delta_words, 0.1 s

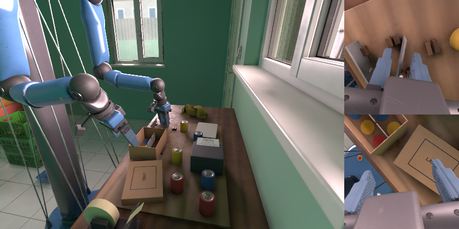R -166 313 554, 31 88 35, 74 0 -67, 94. L -47 432 932, 13 98 15, 74 0 -68, 33. Base. Camera 1282, 0 38 92, 100 1 0

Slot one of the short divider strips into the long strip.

L down 4 near 1 tipaway 0 B500500500
